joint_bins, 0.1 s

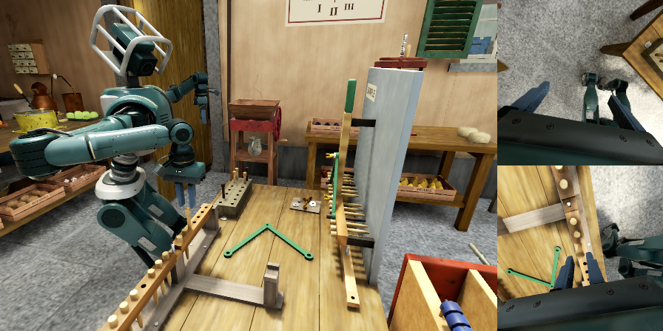R joints 90 122 -85 137 -86 93 -47, 197 -444 200, 0 0 -100, -88 47 0, 23. L joints 92 74 -66 133 110 -109 63, 298 279 294, 0 0 -100, 0 -100 0, 110. Torso joints 353. Base. Camera 223 -1120 571, 21 91 -37, 97 -23 -1

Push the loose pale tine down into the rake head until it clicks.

128 128 128 128 128 128 128 53 128 128 128 128 128 128 128 255 128 128 128 128
